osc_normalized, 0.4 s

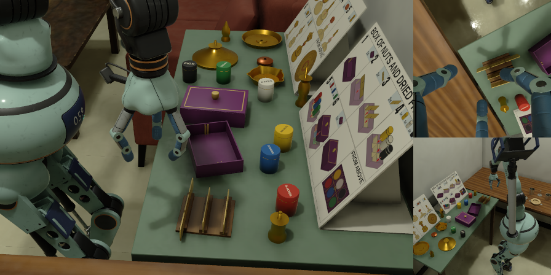R 325 -306 981, -1 -1 -100, 83 56 -1, 67, tips 0 -48 147, 33 19 147, -33 19 147. Base. Camera 460 -941 1476, -6 80 -60, 100 7 0

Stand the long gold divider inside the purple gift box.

[0.161, 0.078, -0.398, -0.006, -0.005, -0.571, 0.49, 0.000, 0.097, 0.000, -0.040, -0.024, 0.001, 0.040, -0.025, 0.001, 0.000, 0.000, 0.000]
